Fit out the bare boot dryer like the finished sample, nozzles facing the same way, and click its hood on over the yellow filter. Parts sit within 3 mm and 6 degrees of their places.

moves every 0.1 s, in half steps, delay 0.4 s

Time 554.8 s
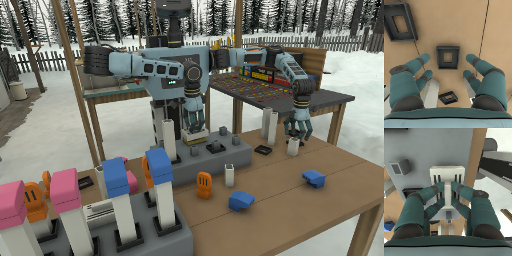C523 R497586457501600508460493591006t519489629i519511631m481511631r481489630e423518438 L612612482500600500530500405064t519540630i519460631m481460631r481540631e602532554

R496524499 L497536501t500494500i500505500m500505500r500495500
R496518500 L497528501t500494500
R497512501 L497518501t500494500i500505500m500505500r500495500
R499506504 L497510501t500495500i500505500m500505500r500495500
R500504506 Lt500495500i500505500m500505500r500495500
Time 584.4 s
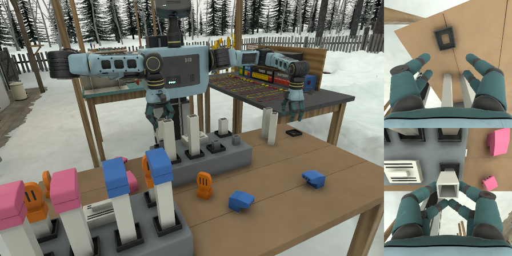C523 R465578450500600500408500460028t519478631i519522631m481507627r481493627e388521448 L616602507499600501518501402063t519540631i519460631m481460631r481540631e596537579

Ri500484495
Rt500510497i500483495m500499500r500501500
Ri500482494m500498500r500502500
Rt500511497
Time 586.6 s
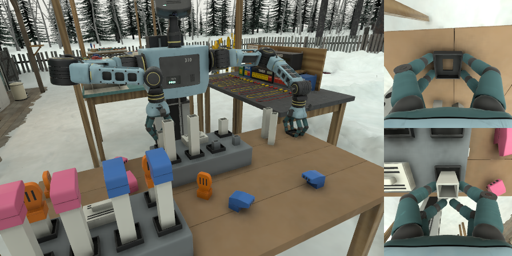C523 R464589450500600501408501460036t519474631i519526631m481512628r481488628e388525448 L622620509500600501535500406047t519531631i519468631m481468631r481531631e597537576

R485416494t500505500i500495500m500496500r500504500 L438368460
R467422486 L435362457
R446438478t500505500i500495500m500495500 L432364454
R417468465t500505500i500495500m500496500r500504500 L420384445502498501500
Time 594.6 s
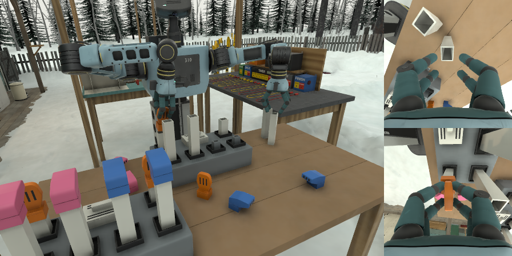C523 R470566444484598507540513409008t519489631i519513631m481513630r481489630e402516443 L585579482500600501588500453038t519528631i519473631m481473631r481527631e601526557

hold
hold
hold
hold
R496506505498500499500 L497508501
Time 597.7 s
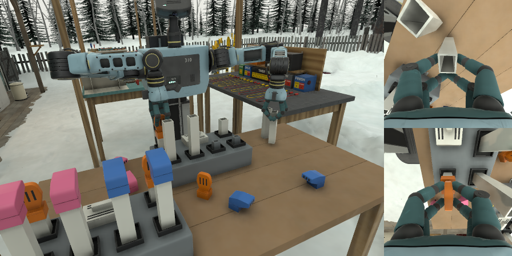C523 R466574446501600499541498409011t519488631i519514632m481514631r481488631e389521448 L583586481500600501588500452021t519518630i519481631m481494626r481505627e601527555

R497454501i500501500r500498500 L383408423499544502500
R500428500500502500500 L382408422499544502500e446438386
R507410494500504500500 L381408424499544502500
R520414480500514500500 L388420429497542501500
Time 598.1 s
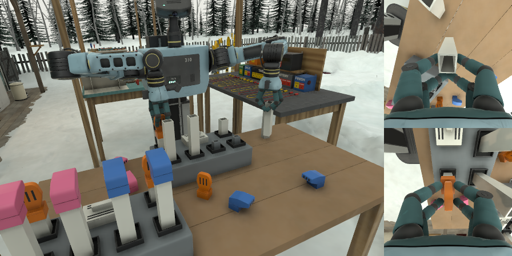C523 R466574446501600499541499409023t519481631i519520631m481520631r481481631e389521448 L570572472500600501578500438021t519518630i519481631m481494626r481505627e599518540

R535430462500524500500t500499500i500501500m500501500r500499500e543462488 L396440434497540501500
R559454432500540500500 L413478442497534501500
R581476408500554500500 L426512451499528502500
R594492390500564500500 L449536464499520502500
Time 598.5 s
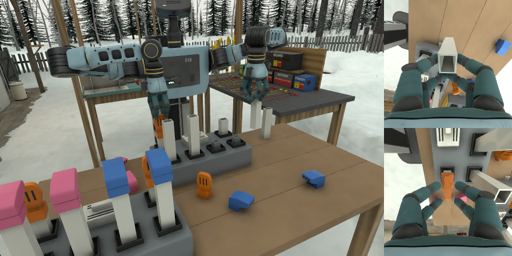C523 R467562445501600499540498408024t519480631i519520631m481520631r481480631e391516448 L551557459500600501560501420021t519518630i519481631m481494626r481505627e589508522

R600504385500568500500 L470544478497512501500
R597524389498566499500e613498476 L486532491497506501500
R589546398498560499500e607510482
R577580411496552499500e595528484 L499504504
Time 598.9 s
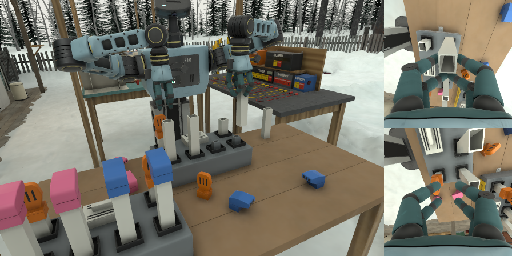C523 R476555433500600500518500402026t519479631i519521631m481521631r481479631e404512443 L536553450500600501544501410021t519518630i519481631m481494626r481505627e580506510

R564606424496544499500e584544486
R553626437496538499500
R543632446496532499500
R535624457496526499500
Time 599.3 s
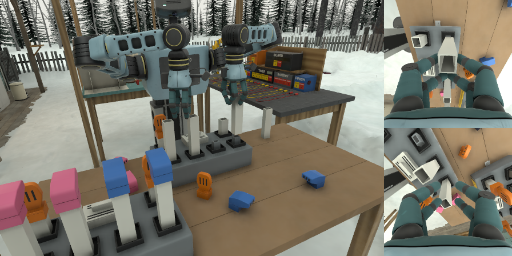C523 R492559415500600501481501402026t519479631i519521631m481521631r481479631e422513440 L534558447500600500540500408021t519518630i519481631m481494626r481505627e580508509

R526610469496518499500
R516588480496512499500
R511564487498508499500
R505538493498506499500
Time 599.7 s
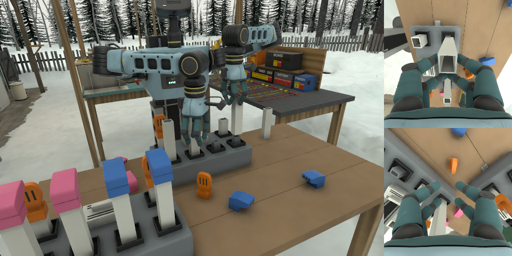C523 R501579404499600501461501408026t519479631i519521631m481521631r481479631e434522438 L534559448500600500540500408021t519518630i519481631m481494626r481505627e580508509

hold
R500506500 Lt500481493i500532483
hold
hold
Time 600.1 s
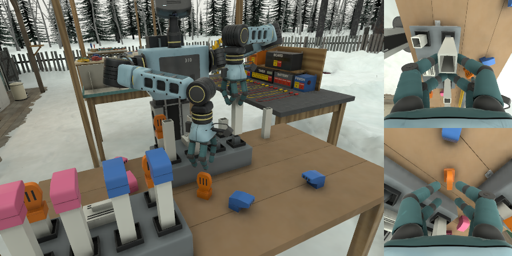C523 R504593400499600500454500411026t519479631i519521631m481521631r481479631e438528438 L534559448500600500540500409021t519518630i519481631m481494626r481505627e580508509

hold
R497514501 L499502502503502499500
R498530499501498498500 L500506500504502500500
R498546499 L500512500
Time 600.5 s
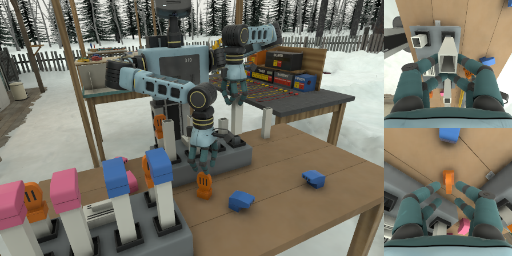C523 R505594400500600500453500412026t519479631i519521631m481521631r481479631e439529438 L534559448500600500540500409021t519519630i519482630m481494626r481505627e580508509

R500552500 L500516500504500500500
R500548500 L499520502
R499540502t500505500i500495500m500495500r500504500 L499524504
R499530502498500499500 L499528504
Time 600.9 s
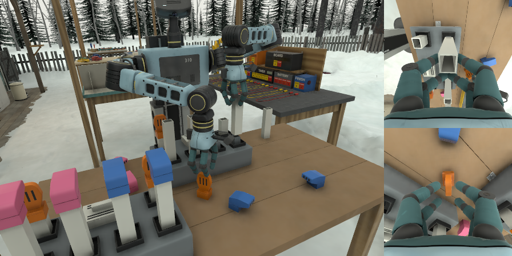C523 R504598399500600500454500411026t519479631i519521631m481521631r481479631e439531438 L534560447500600502540502408021t519519630i519482630m481494626r481505627e579508508

R499520504t500505500i500495500r500504500 L499532504
Rt500505500i500495500m500495500r500504500 L499534502
R499504502t500505500i500495500m500495500r500504500 L499532502t500485495i500525489m500513493r500487493
Rt500505500i500495500r500504500 L499526502t500495499i500509497m500504498r500496498
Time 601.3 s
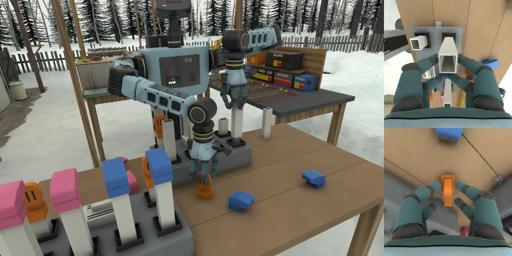C523 R505606399500600500454500411020t519483631i519518631m481518631r481481631e440534438 L534564448500600503540503408021t519519630i519482630m481494626r481505627e580510507

Rt500499500i500499500m500495500r500504500 L499518502t500501500i500499500m500499500r500501500
Rt500504499i500494498m500495499r500505499 Lt500503500i500497500m500497500r500503500
Rt500512495i500482492m500484493r500516493 Lt500505500i500495500m500495500r500505500
Rt500520490i500472484m500474485r500526485 Lt500508500i500492500m500487502r500515502
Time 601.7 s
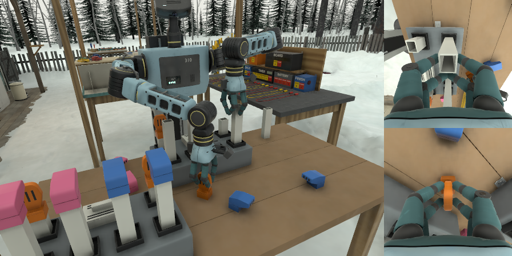C523 R505607399501600500454500411011t519487631i519514632m481514631r481485631e440535438 L534569448500600503540503408022t519519631i519481631m481494627r481505627e580512507

R499496504t500521489i500469482m500470482r500529483 L499496502t500506500i500494500m500485503r500516503
R499478504 L499476502t500502500i500497500m500487503r500514503
R500454506 L499452504m500491502r500509502
R504426523502494501500t500519490 L502428507498504499500
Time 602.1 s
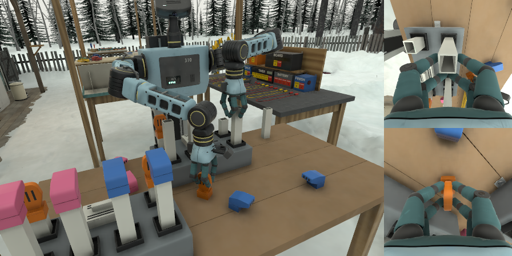C523 R505607399501600500454500411009t519488631i519513631m481512631r481487631e440535438 L534570447500600503540503408032t519525631i519476631m481488627r481511627e580513507

R512404543502486501500 L507414515498510499500t500504500i500496500m500493501r500507501
R522392568504476501500 L521420531500524500500
R530390586506470502500 L537438550500538500500
R537392601508464503500e513444511 L558474573500558500500e550502566
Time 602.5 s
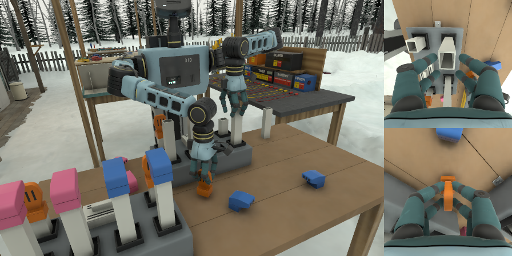C523 R505602400500600500454500411008t519489630i519513631m481512631r481488630e439532438 L534564448500600503539503408037t519527631i519473631m481475630r481525630e580510507

R541396609508462503500 L575504592500574500500e567520589
R543400616509460505500 L588528607500586500500e575538609
R542402618509458505500 L593538617500594500500e572550622
R540402617509458505500 L596544621500598500500
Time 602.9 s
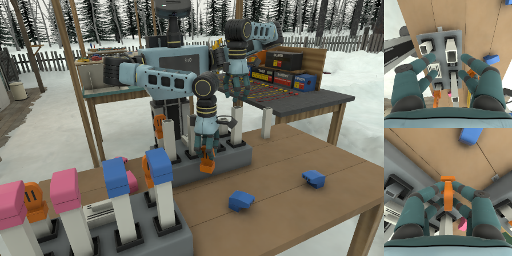C523 R509584412500600502468502405008t519489630i519513631m481512631r481488630e438523438 L539553454501600502521502402045t519531631i519470631m481470631r481530631e584508514

R541402615509458505500 L595546623500600500500
R541402615506458507500 L594548622503600499500
R541406615506460507500 L594546622503598499500
R537430607506462507500 L592546619503596499500
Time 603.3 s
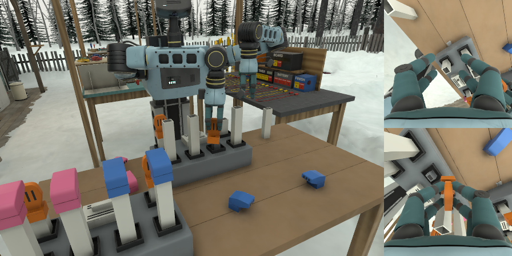C523 R517568431497600505491505401008t519489630i519513631m481512631r481488630e443515441 L554559472501600500471501404045t519531631i519469631m481470631r481530631e597515534

R532460597507466505500 L589546616502592501500
R530504592507466505500 L575550598502580501500
R531538590505468504500 L557554576503562499500
R529560583504470506500 L535554549501540498500
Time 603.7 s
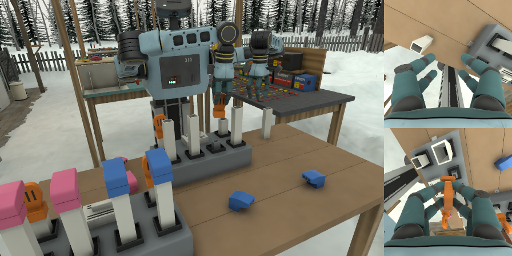C523 R524553449491599507514508401008t519489630i519513631m481512631r481488630e452508447 L571566492501600500424500435045t519531631i519469631m481470631r481530631e601526560

R525568571503474503500 L519548528501522498500
R514562548 L508532514
R505552527502490501500
R500532511
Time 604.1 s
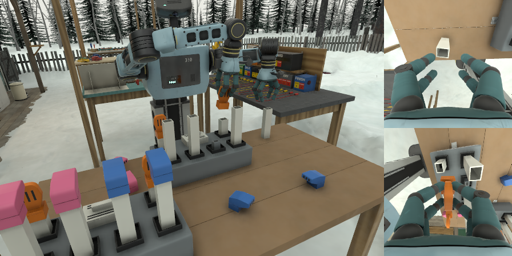C523 R529556464487599508532512406008t519489630i519513631m481512631r481488630e461510451 L582575505500600500405500469045t519531631i519469631m481470631r481530631e596534579

hold
hold
hold
L497498501500502500500
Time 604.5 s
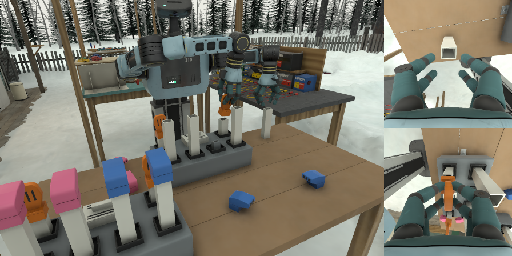C523 R532565470485599508539513409008t519489630i519513631m481512631r481488630e464514452 L583579507501600500404500473045t519531631i519469631m481470631r481530631e595535582

hold
hold
hold
R497506503498498499500 L496508500
R496514505499496497500 L495520502
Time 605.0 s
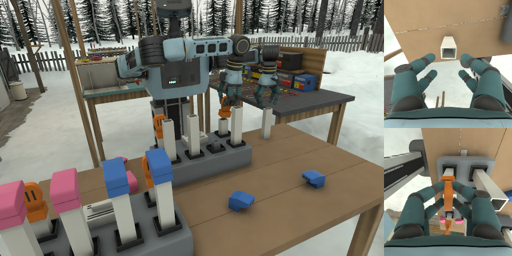C523 R532566471485599508539513409008t519489630i519513631m481512631r481488630e464514452 L583579507501600500404500473045t519531631i519469631m481470631r481530631e595535582

R494516504 L495536502
R495512502 L497546503
R493508502 L497544501
R490504503 L497540501t500495500i500506500m500506500r500494500e497508503
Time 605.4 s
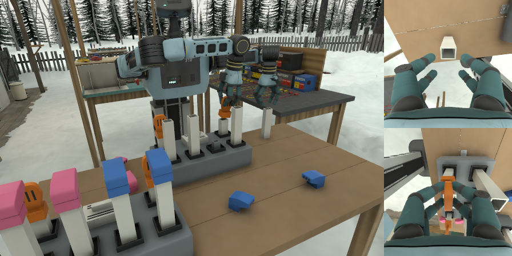C523 R532567471485599507540513409008t519489630i519513631m481512631r481488630e464515452 L583580507500600500404500474045t519531631i519469631m481470631r481530631e595535582

R488502504 L497528501t500498500i500503500m500503500r500497500e498510499
R488500504498500499500 L496520500t500492498i500513497m500513497r500486497
R488502504497500497500 Lt500496500i500505500m500505500r500495500
R489506507495500492500e484492492 L497504501t500496501i500504501r500496501
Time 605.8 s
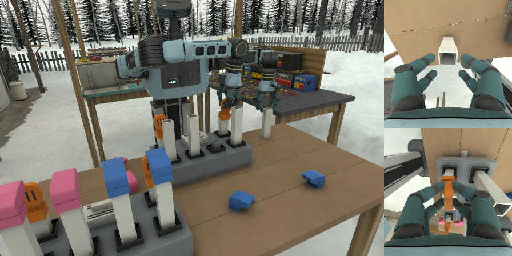C523 R531569471486599507541512410008t519489630i519513631m481512631r481488630e464515451 L583588507500600500404500474044t519530631i519470631m481471631r481529631e594536583

R487512506491500484500e473490486 Lt500502501i500498501m500500501r500501501
R487516506489500477500e466486483 Lt500494498i500512496m500511497r500489496
R489518507491500479500e468492484 Lt500485495i500524491m500523491r500477490
R492518505494500483500e477498487 Lt500478492i500532486m500530486r500469485
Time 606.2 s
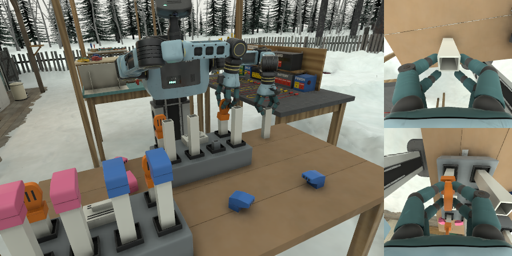C523 R530569472488599506541510409008t519489630i519513631m481512631r481488630e462515450 L583590507500600500404500474031t519525631i519477631m481478630r481521631e594537583

R494516504e488504491 Lm500522489r500478489
R495512502498500495500 Lt500478492i500531486r500485493
hold
R497502501 Lt500479492m500515492
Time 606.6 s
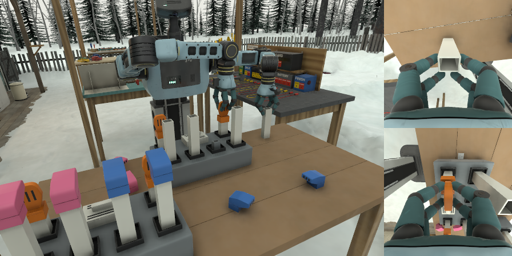C523 R529572472499600500542500409008t519489630i519513631m481512631r481488630e457513448 L583591507500600500404500474027t519523630i519480630m481494625r481505625e594537583

R497500501 Li500532485
hold
hold
Rt500510496i500483492m500484492r500515493 Lt500481493i500530486m500514493r500487493
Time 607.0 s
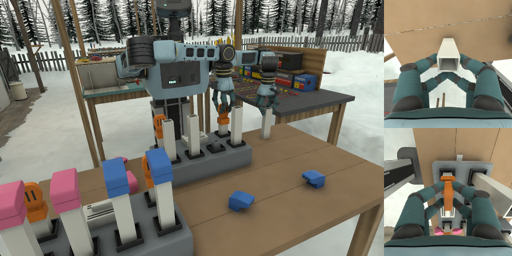C523 R528574472501600499542498409008t519489630i519513631m481512631r481488630e456513447 L583591507500600500404500473027t519522630i519479631m481494626r481505626e594537583

Rt500500501i500500501m500501500r500500501
Rt500498500i500502500m500502500r500498500
Rt500496500i500504500m500504500r500496500
Rt500494499i500506499m500506499r500494499 Lt500482494i500529487m500513493r500488493
Rt500493500i500506499m500506500r500493500 Li500528488m500512494
Rt500496500i500504500r500496500 Lr500489494
Ri500501500
R497486501 L496486500
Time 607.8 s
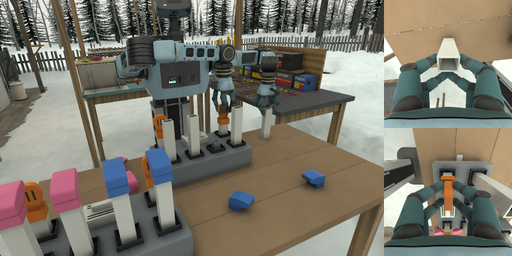C523 R528574472501600499542499409016t519484631i519517631m481516631r481484631e456513447 L583591507500600500404500474027t519522630i519479631m481494626r481505626e594537583

R497464501 L494464500500498500500t500483494i500527488m500511494r500490494
R492438497 L479436494
R485416494500504500500 L452412485500498500500t500484495i500526489m500510495r500490495
R466414481500512500500 L427394473500498500500i500527488m500511494
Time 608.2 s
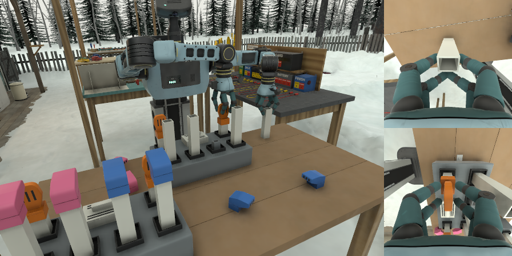C523 R528574473501600499542499409024t519480631i519520631m481520631r481480631e456513447 L583590507500600500404500473027t519522630i519479631m481494627r481505626e594537583

R441430463500524500500 L411384463500496500500t500483494r500489494
R413456442500538500500t500487500i500513500m500512500r500488500 L401378455502496501500
R387476426500550500500t500485500i500514500m500514500r500486500 L399374450502496501500
R369488416502556501500 L399374446502496501500
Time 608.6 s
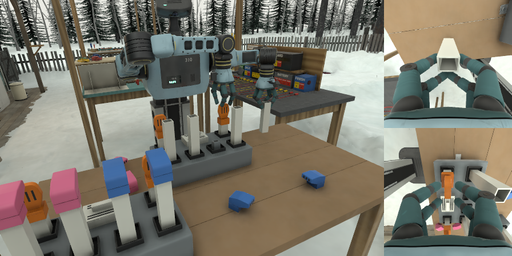C523 R527562471501600499540498408024t519480631i519520631m481520631r481480631e453509447 L577578505501600499404500472027t519522630i519479631m481494627r481505626e597534578

R360494410501560503500e356502481 L401374444500494500500e491408375
R359496409501562503500r500497500 L404374441e474402380
R359496409501562503500 L406374438499494502500t500483495r500490495
R359496409501562503500 L410384433
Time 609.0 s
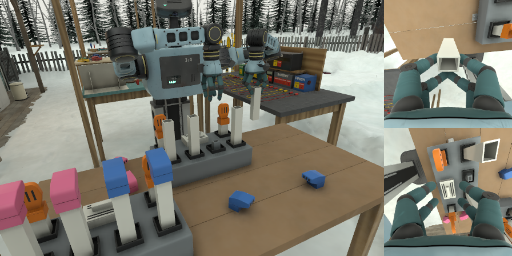C523 R511556460502600499516499401048t519467631i519531631m481531631r481469631e435507442 L562557497501600500405501470027t519522630i519479631m481494626r481505626e601523558

R359498408501562503500 L410404426501494503500
R361506408499562502500 L408434415499494502500t500484495i500526489m500510495
R365522410499560502500e387536535 L403470398500494500500t500485495i500525490m500509496r500492496e421450390
R373544417499556502500 L405510393498494499500i500523490m500507496r500493496e424470395
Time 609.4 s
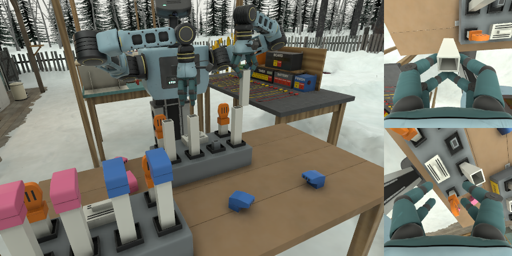C523 R488555445501600499481500402052t519466631i519534631m481534631r481466631e411509442 L547537487501600500406501467027t519522630i519479631m481494626r481505626e595507539

R385568425499550502500 L417552395498494499500t500486495i500523491e433492405
R402596436499544502500 L432586402497494501500t500486496m500507497r500494497e446514416
R419620447499538502500 L443608406
R431638455499532502500 L451614414497496501500t500485495i500524490m500508496r500492496
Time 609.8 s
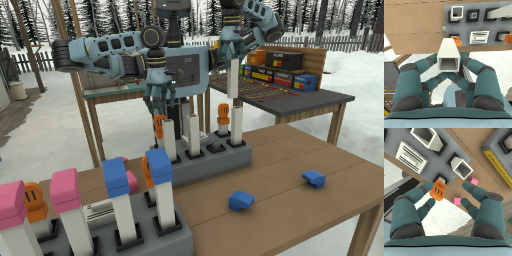C523 R466558430501600500449500414052t519466631i519534631m481534631r481466631e391515448 L531530471501600501407501464027t519522630i519479631m481494627r481505626e583498521

R436646459499528502500 L458606423497496501500
R441640463499526502500 L466588436t500486495i500523491m500507496r500493496
R448626468497522501500 L476566451496496500500
R456602475497518501500 L486544467
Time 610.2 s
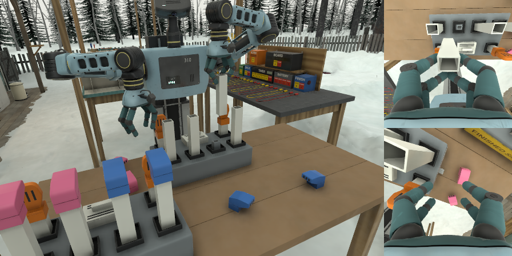C523 R451576420501600500431501428052t519466631i519534631m481534631r481466631e381524453 L520545455501600501408501462027t519522631i519479631m481494627r481505626e574502507

R466578481498514499500 L495524483
R479552488498510499500 Lt500484495i500526489m500510495r500490495
R489528494 Lt500483494i500527488m500511494
hold
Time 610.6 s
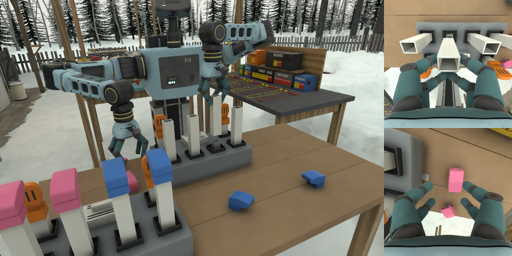C523 R442597414500600500422500438052t519466631i519534631m481534631r481466631e378531455 L515557445501600501408501460027t519522630i519479631m481494626r481505626e569507500

R499502502
hold
hold
hold
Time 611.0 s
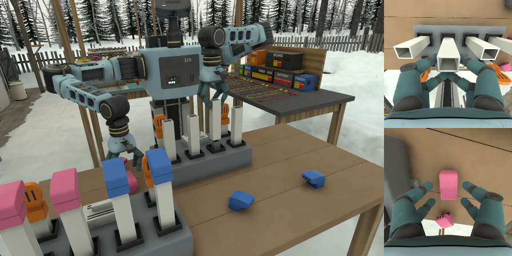C523 R439604412501600500419500441052t519466631i519534631m481534631r481466631e377532455 L515559445501600500409501460027t519522630i519479631m481494626r481505626e568507499

hold
R503498503 L503498503
hold
hold
R503498503 L502500505
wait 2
L501498503
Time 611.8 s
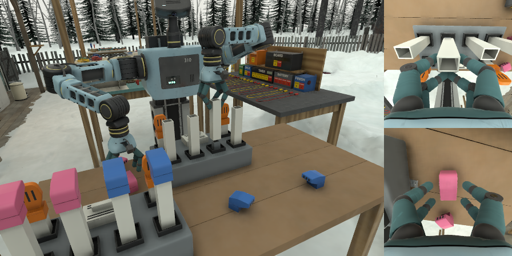C523 R439604412501600500419500441052t519466631i519534631m481534631r481466631e377532455 L515559445501600500409501460027t519522630i519479631m481494626r481505626e569507499

R499508502 L501502503
R500528500501500503500 L503512503502502501500
R498542499e514502490 L505520504
R500544500 L505522504
R500534500t500505500i500495500m500495500r500505500 L503524503
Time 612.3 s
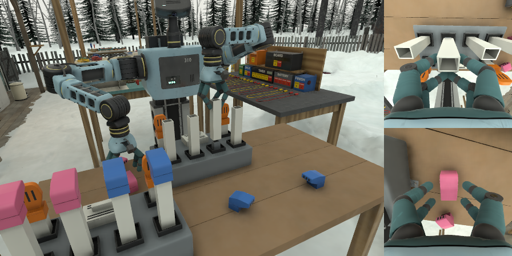C523 R439604412501600500419500441052t519466631i519534631m481534631r481466631e377532455 L515559445501600500409501460027t519522630i519479631m481494626r481505626e569507500

R501524503 L501530503
R501516503i500495500m500495500 L501534503
R501508503t500505500i500495500m500495500r500505500 L501534503
Ri500495500m500495500r500505500 L500528504t500492498i500514496m500505498r500495498
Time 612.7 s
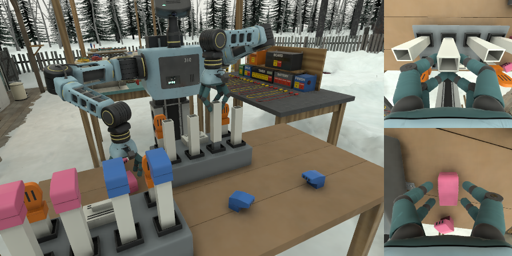C523 R439611412499600500419500441052t519466631i519534631m481534631r481466631e379533453 L516562445501600501408501460027t519522630i519479631m481494626r481505626e570509499

Rt500504500i500495500m500495500 L500522504t501500500i500500501m500500499r500500499
Rt500499500i500499500m500499500r500501500 Lt500502500i500498500m500498500r500502500
Rt500507498i500488497m500488497r500512497 L501506503t500504500i500496499m500496500r500504500
R503488503t500516495i500476492m500476492r500524492 Lt499508500i500492499m500486502r500515502
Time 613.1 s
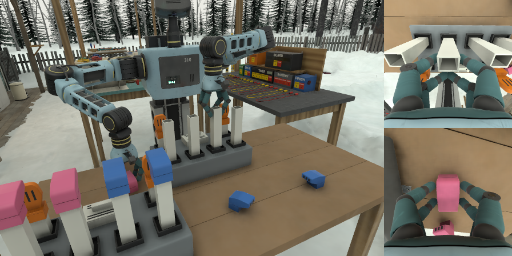C523 R439613412500600500419500441040t519472631i519528631m481528631r481471631e380534453 L516568445501600501408501460027t519522630i519479631m481494626r481505626e570511498

R505468504t500522492i500468486m500468486r500533486 Lt500509501i500492500m500483504r500518504
R512438507t500521493r500532487 L501486503t500504501i500496501m500484504r500517504
R520408509499502502500r500531487 L501464503t500499500i500499500m500489502r500511502
R527382512499504502500 L504438500497498501500m500493501r500507501
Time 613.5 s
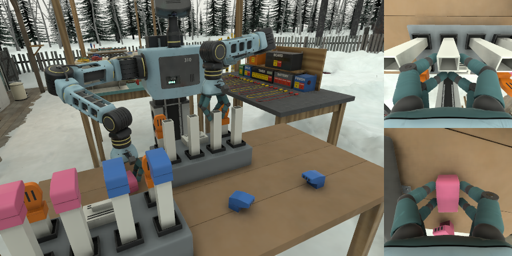C523 R439613412500600500419500441036t519473630i519526631m481526631r481474631e380534453 L516570445501600501408501460034t519526631i519476631m481491627r481508626e570512498

R533364514501504503500 L509420493497492501500r500504501
R535356515501504503500e522456487 L523422479500482500500t500504500i500495500m500493501r500507501
R539352516503504503500 L537436463500468500500
R543352516502504505500 L557470444500452500500m500495500
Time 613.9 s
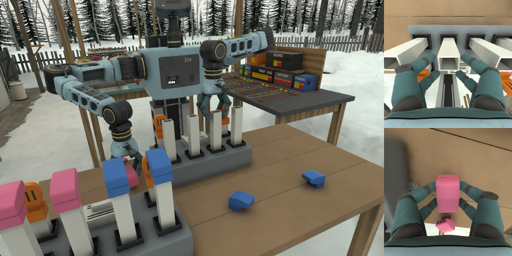C523 R441603412499600500419499442034t519475630i519525631m481525631r481475630e379531454 L516567445501600501408501460044t519531631i519470631m481474630r481526630e570510499

R550352521502504505500 L576508432500434500500
R559358524502506505500 L591544431500418500500e496522488
R571364528502508505500 L601570441500410500500r500501500e505530491
R584384533504508508500e585436472 L602584461499406497500
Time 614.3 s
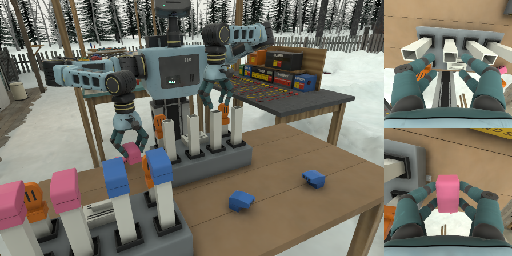C523 R447580414498600500417499444034t519475630i519525631m481525631r481475630e382524452 L520555440500600500414500450050t519533631i519467631m481468631r481532631e568507499

R601412539503510510500e600436473 L602590482499404497500
R617440547503512510500 L600592507499404497500
R632458553503514510500 L598594530498404499500
R636470554505514510500 L596592552498406499500
